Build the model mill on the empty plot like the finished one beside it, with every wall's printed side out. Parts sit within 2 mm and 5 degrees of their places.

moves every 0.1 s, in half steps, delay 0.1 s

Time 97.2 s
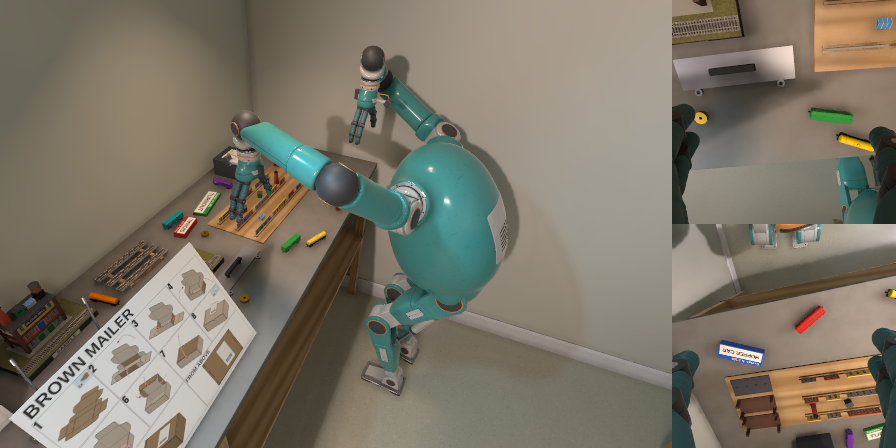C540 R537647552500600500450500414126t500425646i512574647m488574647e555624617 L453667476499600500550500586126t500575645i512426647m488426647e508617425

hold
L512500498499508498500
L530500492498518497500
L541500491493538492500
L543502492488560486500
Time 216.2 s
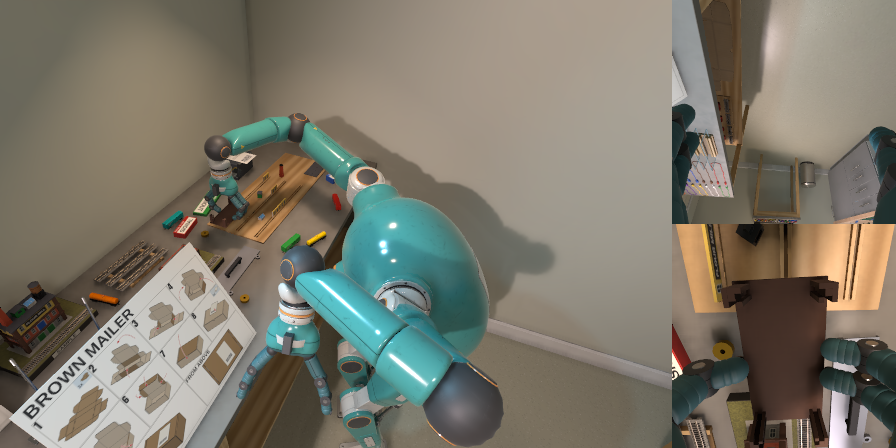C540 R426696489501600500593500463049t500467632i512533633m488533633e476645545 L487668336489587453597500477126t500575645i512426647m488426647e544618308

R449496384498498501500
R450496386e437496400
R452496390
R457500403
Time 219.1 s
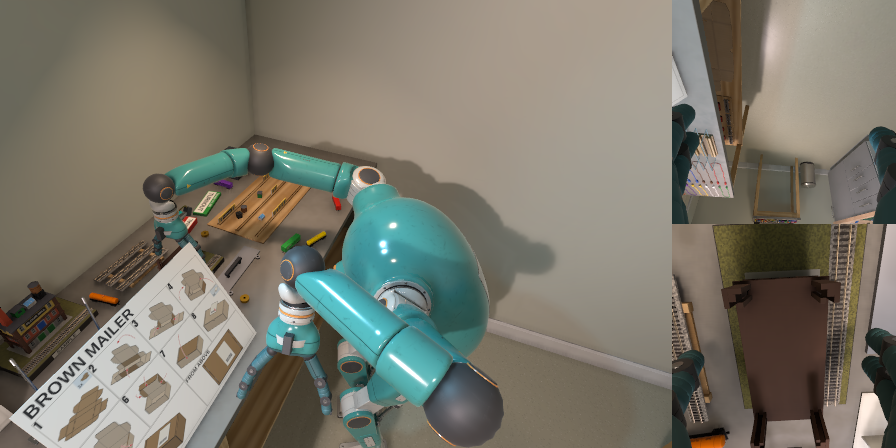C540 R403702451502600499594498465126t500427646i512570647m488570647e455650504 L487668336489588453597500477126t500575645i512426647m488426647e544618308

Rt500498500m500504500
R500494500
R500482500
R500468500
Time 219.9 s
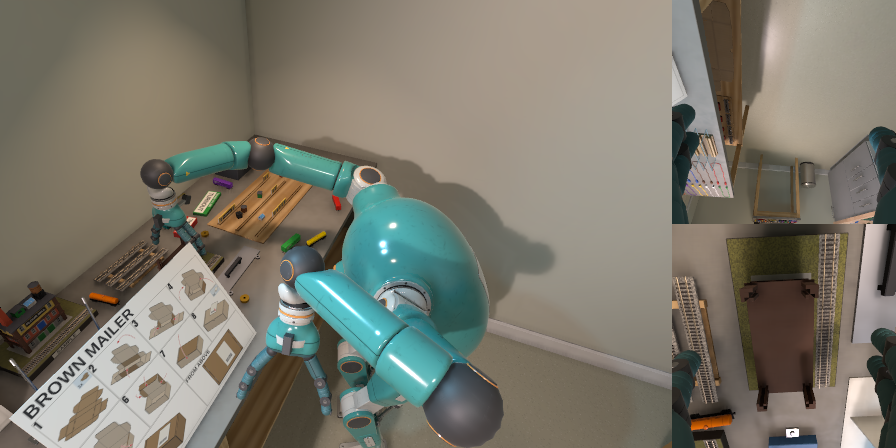C540 R405690454502600499594498465124t500429646i512569647m488570647e457644507 L486668335489588453597500477126t500575645i512426647m488426647e544618308

R555482573499500498500t500510500i500489500m500489500
R561496580t500509500i500490500m500489500
R562502582500502496500t500507500i500489500m500489500
R562502582t500506500i500489500m500489500
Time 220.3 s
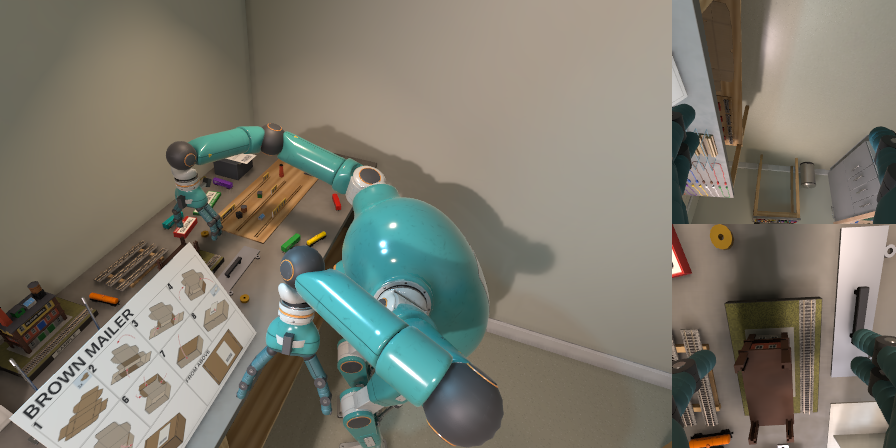C540 R418687471502600499593497464100t500440646i512557647m488557647e465643528 L487668336489588453597500477126t500575645i512426647m488426647e544618308

R562504582498502497500t500506500i500489500m500489500
R562510582498502497500t500507500i500489500m500489500
R562516582t500507500i500489500m500489500
R562518582501502497500t500508500i500489500m500488500
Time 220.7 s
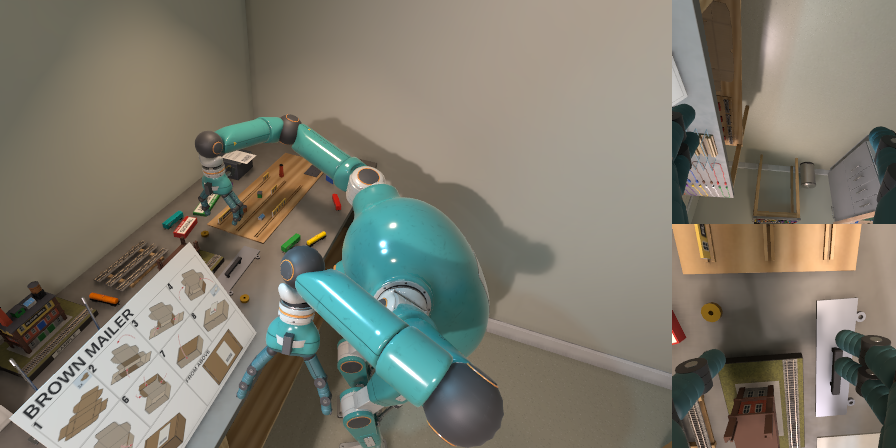C540 R431689489504600498593496463078t500448646i512543647m488544647e478643546 L487668336489588453597500477126t500575645i512426647m488426647e544618308

R561522580500502496500t500509500i500488500m500488500e575496564
R560524579t500509500i500488500m500488500
R561526580500502496500t500509500i500488500m500488500
R559526580t500509500i500487500m500488500
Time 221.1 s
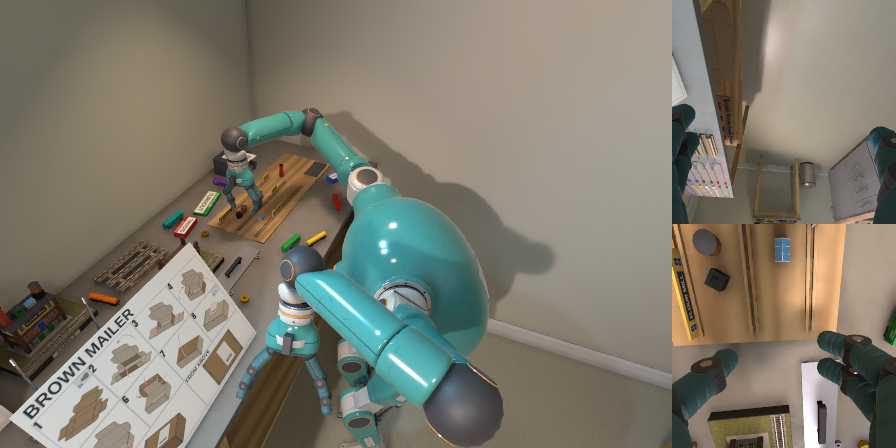C540 R444695507506600498592494462055t500458646i512530647m488530647e496643560 L487668336489588453597500477126t500575645i512426647m488426647e544618308

R559526580499502498500t500511500i500487500m500487500
R559524577499502498500t500512500i500492500m500488500
R556522572t500513499i500494499m500494499
R547522563499500498500t500513499i500496499m500496499
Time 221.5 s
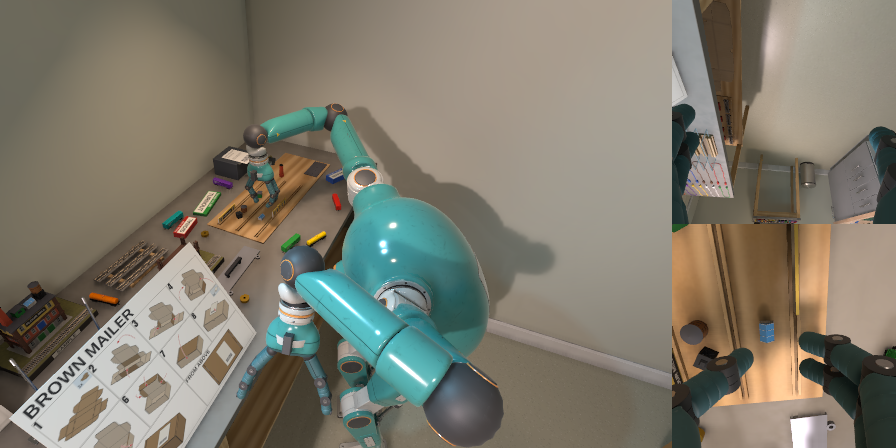C540 R457700524507600497592493461029t500472646i512518647m488517647e516641567 L487668336489588453597500477126t500575645i512426647m488426647e544618308

R539522554t500507500i500498500
R531524542501502497500t500502499i500496499m500496499
R520526528t500502500i500499500m500499500
R512522516
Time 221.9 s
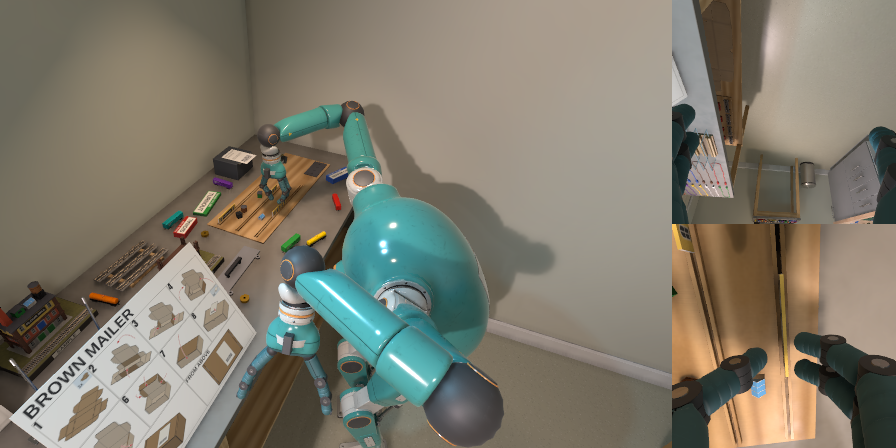C540 R464705533508600497591491460019t500478645i512515646m488514646e527639568 L487668336489588453597500477126t500575645i512426647m488426647e544618308

Rt500506499i500497499m500498500
R500502500t500504500i500500501m500501500
Rt500503499i500497499m500498499
Rt500501501i500501501m500501501
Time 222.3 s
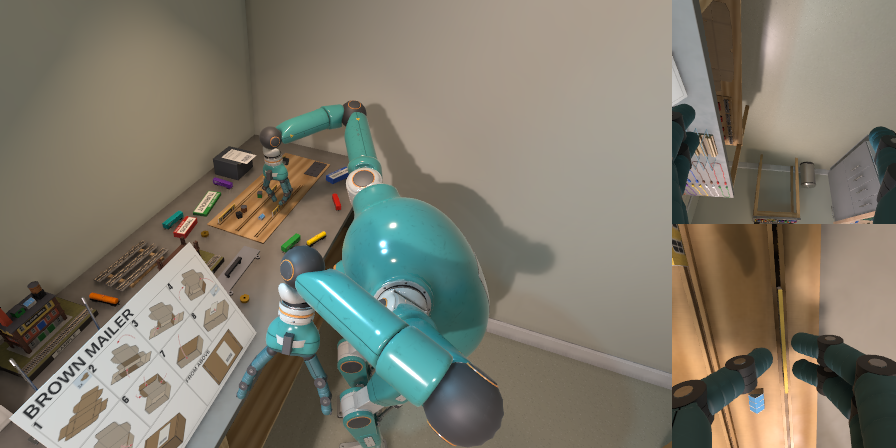C540 R464707534508600497591491460014t500483645i512514646m488514646e527639568 L487668336489588453597500477126t500575645i512426647m488426647e544618308

R502506499t500501500i500499499m500499500
R502516499t500505499i500497499m500496499
R502526499t500500501i500501500m500501500
R502532499t500499501i500502501
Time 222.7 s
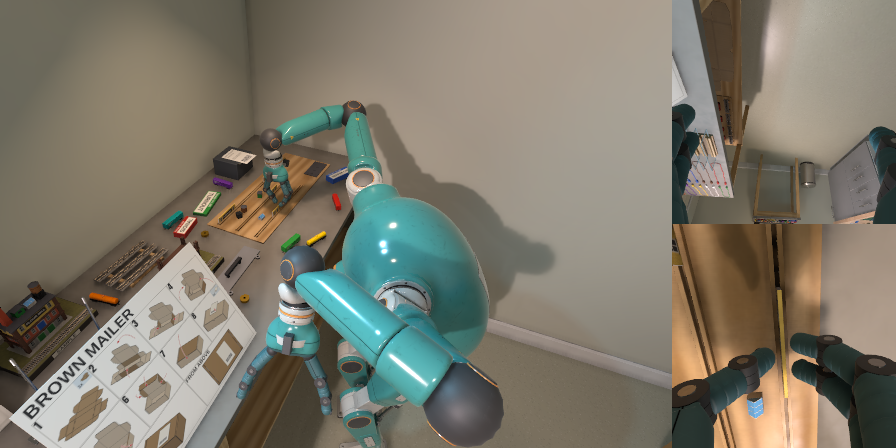C540 R465710534508600497591491460009t500486645i512512646m488512646e527639568 L487668336489588453597500477126t500575645i512426647m488426647e544618308

R500528500t500498501
R500514500
hold
hold
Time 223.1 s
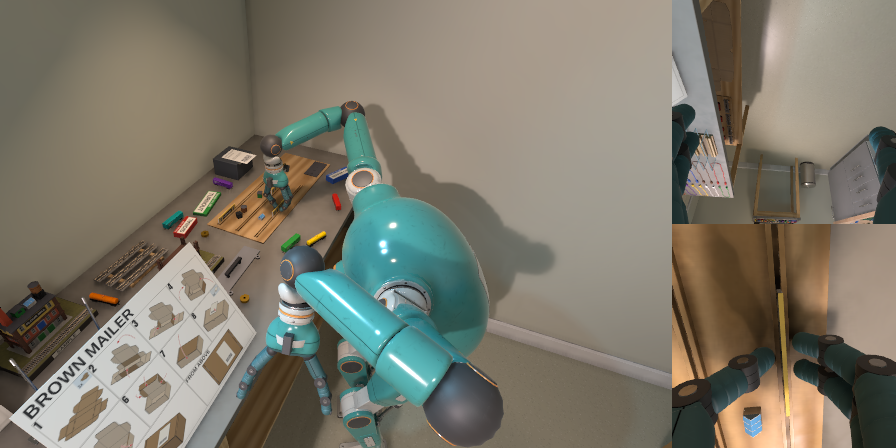C540 R465714534508600497591491460013t500484646i512514647m488515646e526639568 L487668336489588453597500477126t500575645i512426647m488426647e544618308

Rt500506500i500495500m500496501
hold
Ri500495500m500495500
Rt500506500i500494500m500494500
Rt500505500i500495500m500494500
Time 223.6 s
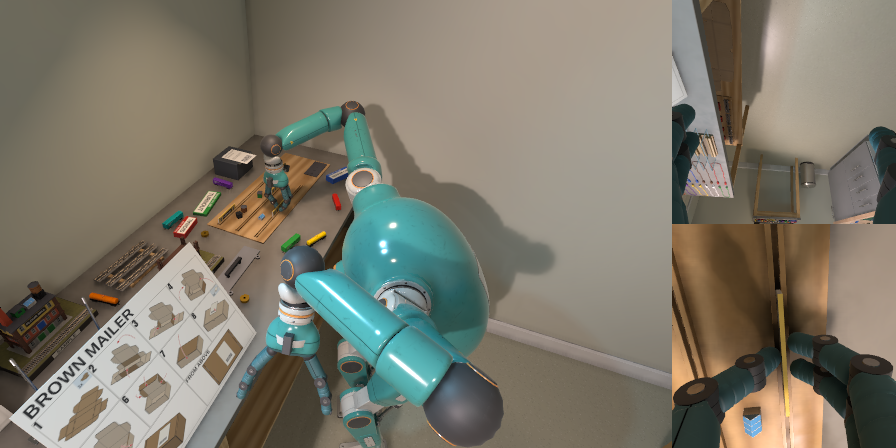C540 R465714534508600497591491460003t500490646i512510647m488511647e526639568 L487668336489588453597500477126t500575645i512426647m488426647e544618308

Rt500502500i500495500m500494500
Rt500509495i500493496m500493496
Rt500520489i500485492m500486492
Rt500528482i500479488m500480488
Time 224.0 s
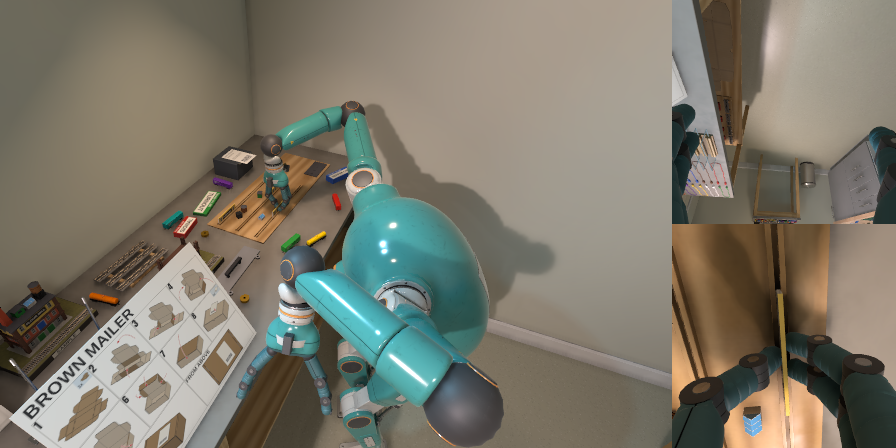C540 R465713534508600497591491460000t500492646i512507647m488507647e526639568 L487668336489588453597500477126t500575645i512426647m488426647e544618308

hold
Rm500480489
Ri500479489
hold
